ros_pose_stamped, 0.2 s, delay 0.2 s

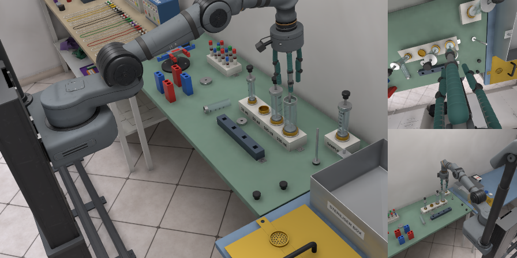R 740 -75 254, 4 -1 -100, 49 -87 3, 56. Base. Camera -49 -1088 1069, 31 73 -60, 87 -48 -13
pose: {position: {x: 0.7400, y: -0.0755, z: 0.2544}, orientation: {x: 0.967, y: 0.252, z: 0.019, w: 0.009}}
gripper: {position: 0.0555}
base: {forward: 0.0000, left: 0.0000, turn_left: 0.000}

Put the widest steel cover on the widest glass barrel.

pose: {position: {x: 0.7400, y: -0.0756, z: 0.2699}, orientation: {x: 0.967, y: 0.252, z: 0.017, w: 0.009}}
gripper: {position: 0.0762}
